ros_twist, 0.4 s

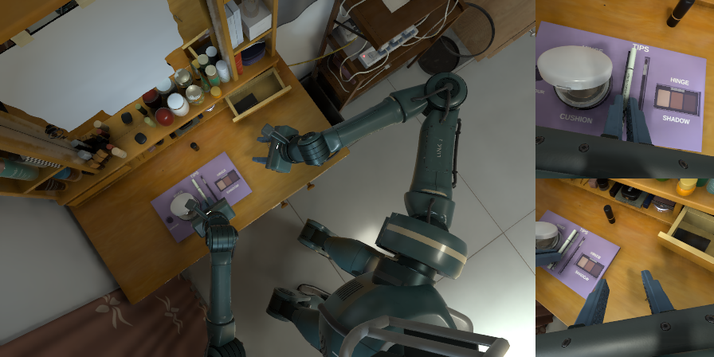R 449 -286 124, 60 13 -79, 21 -98 0, 46. L 529 -93 31, 45 -27 -85, -52 -85 0, 7. Base. Camera 358 -130 1097, 4 -10 -99, -91 -43 1

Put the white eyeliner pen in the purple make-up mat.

right_twist: {linear: {x: 0.000, y: 0.000, z: 0.000}, angular: {x: 0.00, y: 0.00, z: 0.00}}
right_gripper: {position: 0.046}
left_twist: {linear: {x: -0.001, y: 0.002, z: -0.017}, angular: {x: 0.02, y: 0.01, z: 0.00}}
left_gripper: {position: 0.022}
cmd_vel: {linear: {x: 0.000, y: 0.000}, angular: {z: 0.000}}
